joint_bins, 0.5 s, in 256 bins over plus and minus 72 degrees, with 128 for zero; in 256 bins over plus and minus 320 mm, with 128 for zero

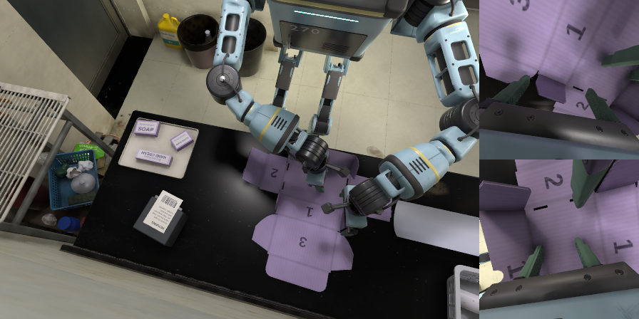R joints 100 1 -94 73 80 -61 -19, 493 125 17, 0 35 -94, 100 1 0, 60. L joints 105 31 -89 75 80 -81 -34, 595 204 46, 0 0 -100, -98 -19 0, 109. Torso joints 389. Base. Camera 845 -9 941, -35 -16 -92, -28 96 -5

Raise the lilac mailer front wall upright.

128 128 128 128 128 128 128 141 128 133 129 139 129 125 134 253 128 128 128 128
